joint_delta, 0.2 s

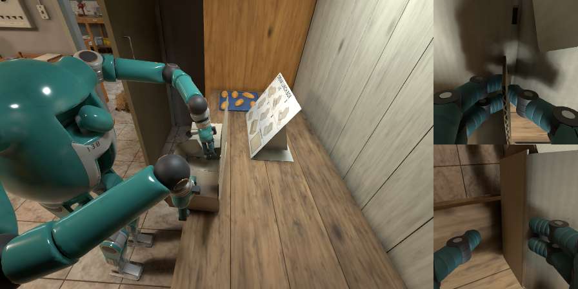R joints 63 52 -44 90 90 -87 -47, 497 -164 94, -1 37 -93, -3 93 37, 50, tips 0 -35 146, 12 32 146, -12 31 146. L joints 77 43 -68 91 68 -81 -27, 535 121 42, 23 0 -97, 0 100 1, 0, tips 0 8 145, 12 -7 146, -12 -4 146. Torso joints 487. Base. Camera 614 -509 599, -8 78 -62, 99 11 2

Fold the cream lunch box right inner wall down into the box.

R520492474503478490528505t500500500i500505501m500504501 L499497498496502501496500t500479488i500519490m500514494 B500500500
